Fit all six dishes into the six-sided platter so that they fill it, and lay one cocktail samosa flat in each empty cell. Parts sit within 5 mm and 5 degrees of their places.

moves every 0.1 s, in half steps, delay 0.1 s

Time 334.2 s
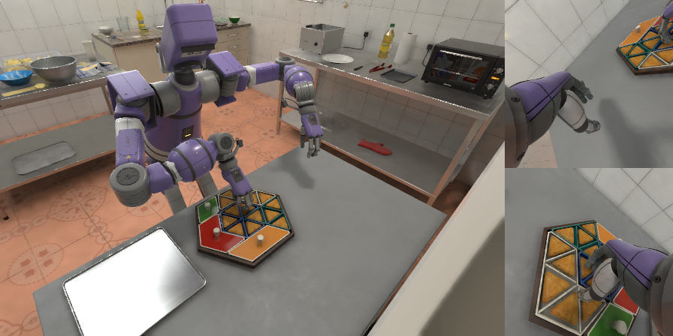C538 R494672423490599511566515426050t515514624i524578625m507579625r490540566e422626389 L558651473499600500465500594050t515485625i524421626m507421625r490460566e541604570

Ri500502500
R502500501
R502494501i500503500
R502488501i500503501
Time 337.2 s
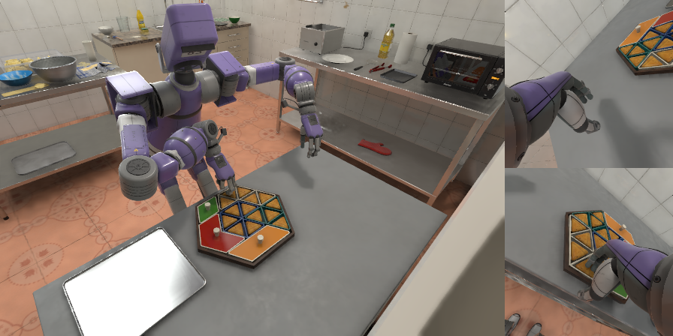C538 R478672442490599512566515426050t515514624i523579625m507579625r490540566e428619390 L558651473499600500465500594050t515485625i524421626m507421625r490460566e541604570

R499488502i501500500
R500480500e505482498
R500478500e506472496
R500486500
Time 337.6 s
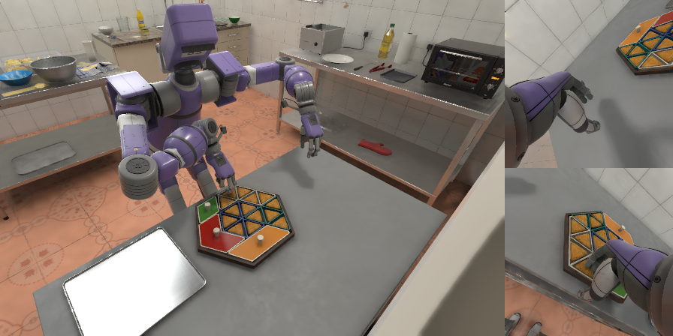C538 R478669442490599512566516426050t515514624i524579625m507579625r490540566e429616389 L558651473499600500465500594050t515485625i524421626m507421625r490460566e541604570

Ri499500500
hold
hold
R501492498498500499500
R502486496496500498500
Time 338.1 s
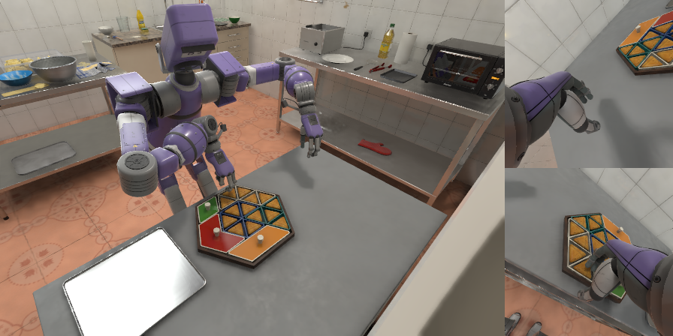C538 R478668442490599512566516426050t515514624i523579625m507579625r490540566e429615389 L558651473499600500465500594050t515485625i524421626m507421625r490460566e541604570

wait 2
R500500500
hold
R501498498
R505496491
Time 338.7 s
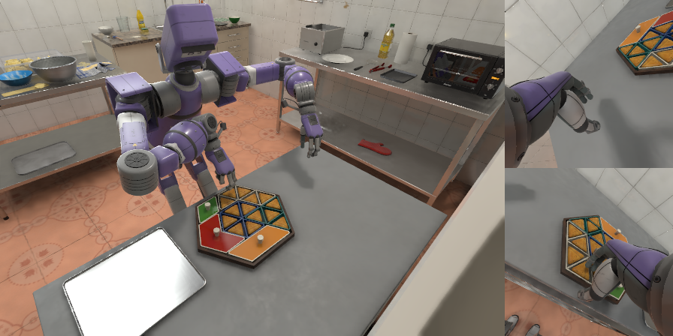C538 R478666442490599510566514426050t515514624i523579625m507579625r490540566e430614389 L558651473499600500465500594050t515485625i524421626m507421625r490460566e541604570

R511490479
R521482459
R528474440
R521470423499498497500e439470483
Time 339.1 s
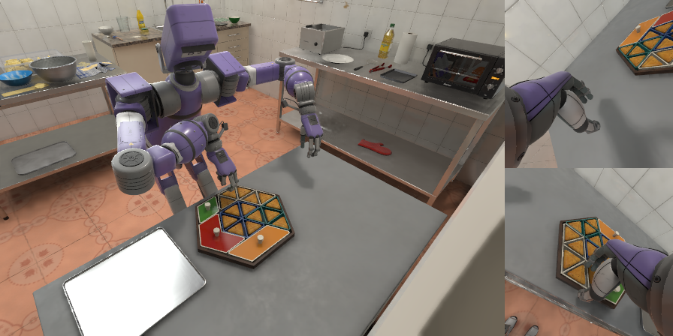C538 R482663435490599510566514426050t515514624i523579625m507579625r490540566e424611387 L558651473499600500465500594050t515485625i524421626m507421625r490460566e541604570

R505472415498496495500e420470482
R482476412496492494500
R460482410496490496500
R449484409494490495500
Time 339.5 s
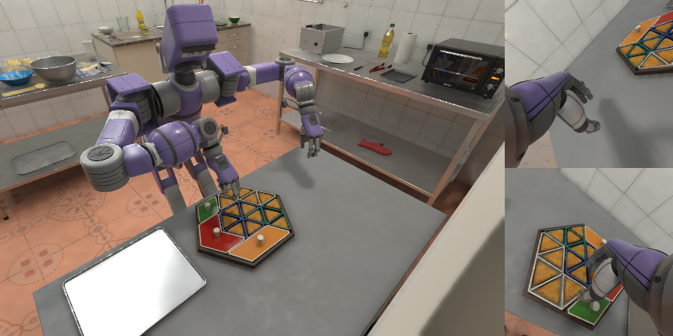C538 R481657417493599508569511429050t515514624i523579625m507579625r490540566e403606384 L558651473499600500465500594050t515485625i524421626m507421625r490460566e541604570

R445486409494490495500
R441488412496490496500
R440490414496490496500e387490533
R436490418496490496500e394488541
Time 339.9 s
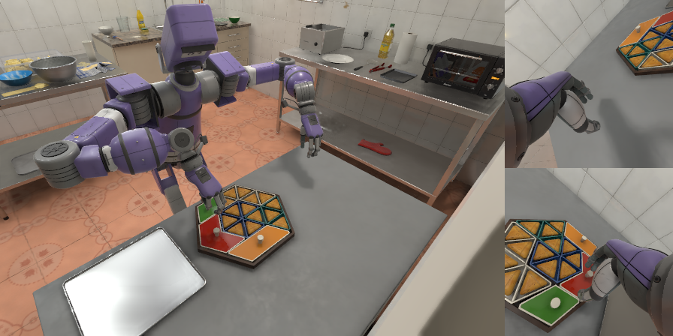C538 R469654397496600505575506434050t515514624i523579625m507579625r490540566e377605389 L558651473499600500465500594050t515485625i524421626m507421625r490460566e541604570

R431490420496490496500
R426492425496488496500
R422494429496488496500
R420496433496490498500
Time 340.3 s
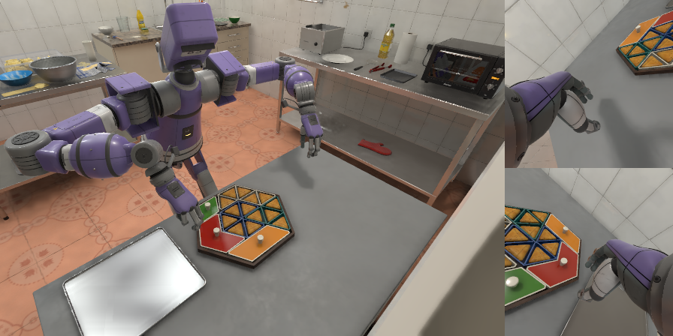C538 R454652380499600501580501440050t515514624i523579625m507579625r490540566e357604400 L558651473499600500465500594050t515485625i524421626m507421625r490460566e541604570

R417498433498490499500
R416496435500490500500
R414496434500490500500
R421496440499490502500
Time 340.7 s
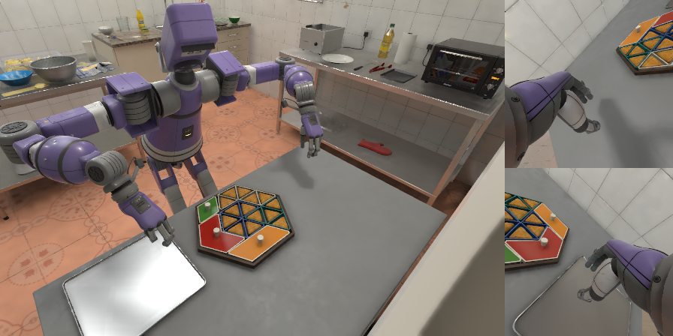C538 R436651366501600500584500446050t515514624i523579625m507579625r490540566e346603410 L558651473499600500465500594050t515485625i524421626m507421625r490460566e541604570

R430498447499492502500e481504520
R452498462499494502500e488506510
R471500477500496500500
R486498488
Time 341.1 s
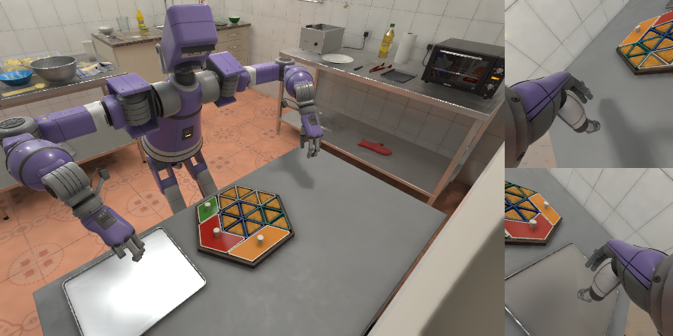C538 R423651356500600500587500451050t515514624i523579625m507579625r490540566e343603413 L558651473499600500465500594050t515485625i524421626m507421625r490460566e541604570

hold
R500500500499500502500
hold
hold
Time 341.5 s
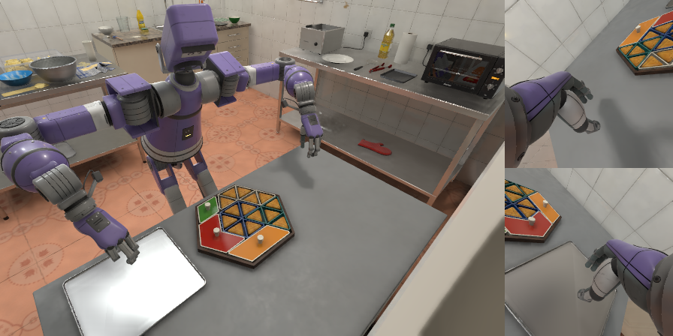C538 R422651355500600500587500451050t515514624i523579625m507579625r490540566e343603413 L558651473499600500465500594050t515485625i524421626m507421625r490460566e541604570

hold
hold
hold
hold
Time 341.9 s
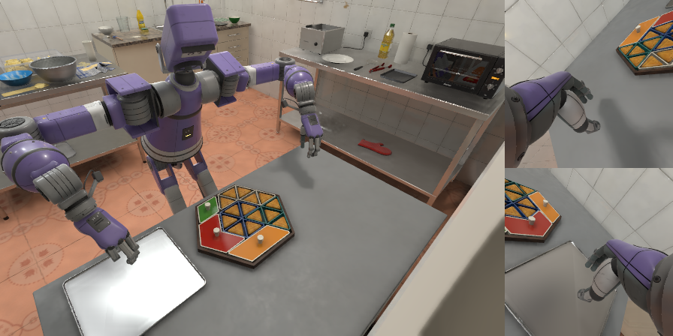C538 R422651355500600500587500451050t515514624i523579625m507579625r490540566e343603413 L558651473499600500465500594050t515485625i524421626m507421625r490460566e541604570

hold
hold
hold
hold
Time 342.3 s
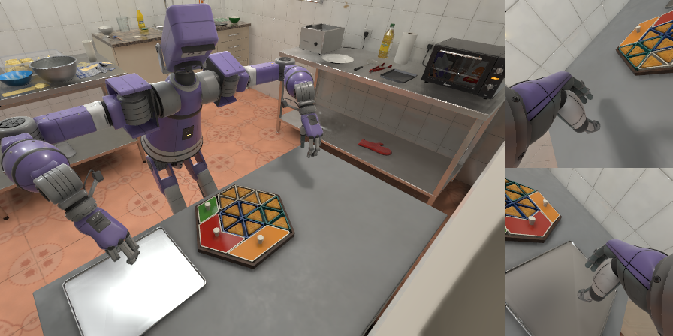C538 R422651355500600500587500451050t515514624i523579625m507579625r490540566e343603413 L558651473499600500465500594050t515485625i524421626m507421625r490460566e541604570

done
